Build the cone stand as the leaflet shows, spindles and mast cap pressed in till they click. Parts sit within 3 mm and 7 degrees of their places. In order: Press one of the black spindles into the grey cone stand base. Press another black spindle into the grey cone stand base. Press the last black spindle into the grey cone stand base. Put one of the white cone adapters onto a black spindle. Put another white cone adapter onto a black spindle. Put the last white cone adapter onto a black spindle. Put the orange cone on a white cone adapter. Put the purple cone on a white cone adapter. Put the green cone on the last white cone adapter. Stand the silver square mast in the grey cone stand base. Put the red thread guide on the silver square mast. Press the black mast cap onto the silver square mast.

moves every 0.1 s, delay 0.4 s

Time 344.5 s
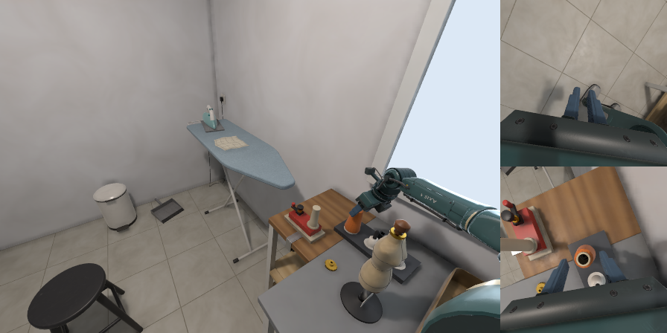C531 R601631387487593534593499536058e613569294 L415744208494597521566488574015e436618189

R488471499
R492480499
R495489499
R498496500
R499499500
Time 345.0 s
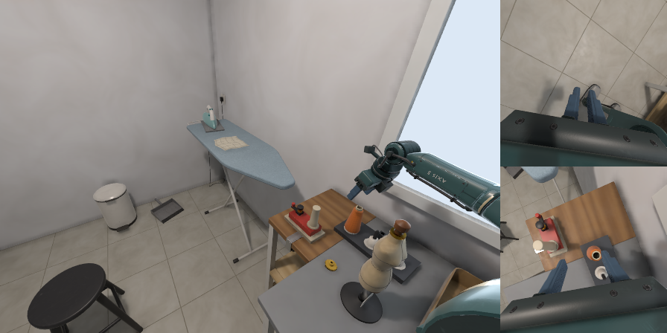C531 R594610386487593534593499537064e616562294 L415744208494597521566488574015e436618189

hold
hold
B497500498
B489498492
B477496483
B464494474
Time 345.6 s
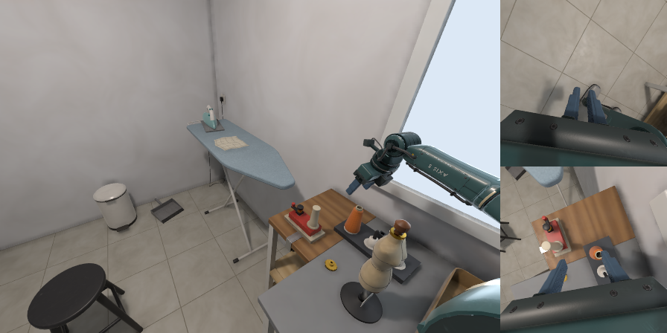C531 R592606386487593534593499537064e616560294 L415744208494597521566488574015e436618189

B454493467
B446492461
B439491456
B435490453
B433490451
